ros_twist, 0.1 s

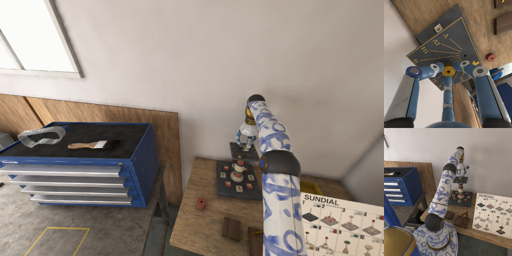R 653 20 292, 0 -1 -100, -57 82 -1, 22, tips 0 -18 146, 17 10 146, -17 9 146. Base. Camera 27 171 771, 82 19 -53, 23 -97 0

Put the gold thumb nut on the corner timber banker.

twist: {linear: {x: -0.015, y: -0.024, z: 0.060}, angular: {x: 0.00, y: 0.00, z: -0.08}}
gripper: {position: 0.007}
thumb: {thumb_x: 0.000, thumb_y: 0.000, thumb_z: 0.000}
index: {index_x: 0.000, index_y: 0.000, index_z: 0.000}
middle: {middle_x: 0.000, middle_y: 0.000, middle_z: 0.000}
cmd_vel: {linear: {x: 0.000, y: 0.000}, angular: {z: 0.00}}
